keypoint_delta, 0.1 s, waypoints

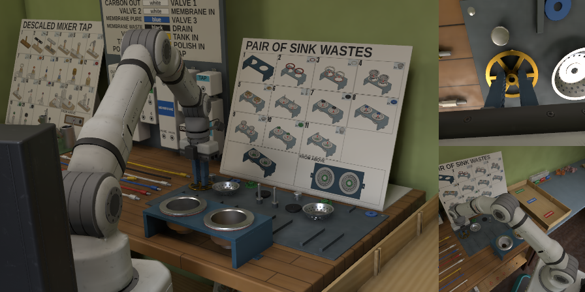R -83 598 1624, 0 100 0, 77 0 -63, 17. Camera 618, -1 29 96, 100 5 0

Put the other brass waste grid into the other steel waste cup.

R499460500506500497498500503
